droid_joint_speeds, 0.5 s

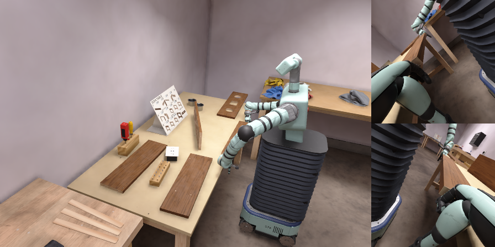R joints 10 46 -6 77 133 -109 -48, 334 -346 684, -27 26 -93, 19 96 21, 34, tips 13 -14 102, 18 35 51, 10 31 47. L joints 67 70 -119 90 0 47 26, 346 277 679, -9 -30 -95, -13 95 -28, 79, tips 13 14 102, 14 -64 90, -5 -91 100. Torso joints 209. Base. Camera 116 1752 1787, 32 -82 -47, -92 -38 4

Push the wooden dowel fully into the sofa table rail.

[-0.01, 0.00, 0.00, 0.01, 0.00, 0.00, 0.00, 0.57, 0.000, 0.000, 0.000, 0.000, 0.000, 0.000, 0.000, 0.000, 0.000, -0.03, 0.10, -0.01, 0.01, -0.05, 0.08, -0.07, 0.00, 0.000, 0.000, 0.000, 0.000, 0.000, 0.000, -0.004, -0.018, -0.010, 0.000, 0.000, 0.000, 0.000]
